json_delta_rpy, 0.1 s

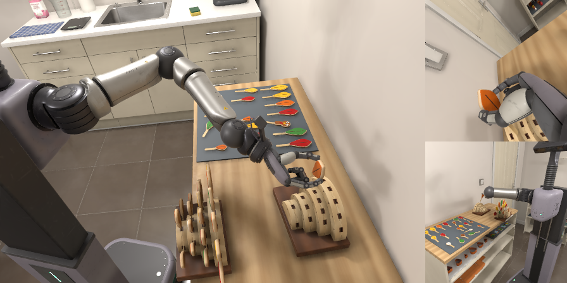R 56 -740 220, 20 -98 -2, -83 -16 -53, 25, tips 13 13 104, 13 64 105, 5 38 53, -8 36 47. Base. Camera -398 -664 712, 70 24 -67, 23 -97 -11

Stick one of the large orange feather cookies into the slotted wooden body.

{"arm": {"position": {"x": -9.6, "y": -11.5, "z": -1.2}, "rotation": {"roll": -0.5, "pitch": 1.9, "yaw": 2.4}, "grip": 0.12}}
